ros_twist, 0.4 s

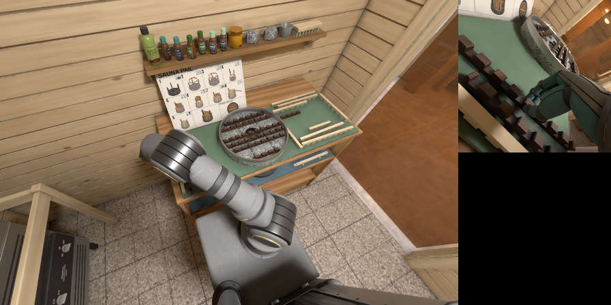R 445 143 36, 1 -7 -100, 7 -99 7, 8, tips 13 28 104, 19 49 106, 5 49 105. Base. Head -22 56. Camera 5 133 721, 51 -21 -83, -37 -93 0

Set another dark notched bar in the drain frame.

twist: {linear: {x: 0.001, y: -0.001, z: 0.044}, angular: {x: 0.01, y: 0.01, z: 0.01}}
gripper: {position: 0.000}
thumb: {thumb_x: 0.000, thumb_y: 0.000, thumb_z: 0.000}
index: {index_x: 0.000, index_y: 0.000, index_z: 0.000}
middle: {middle_x: 0.000, middle_y: 0.000, middle_z: 0.000}
cmd_vel: {linear: {x: 0.000, y: 0.000}, angular: {z: 0.000}}
head: {pan: 0.00, tilt: 0.00}
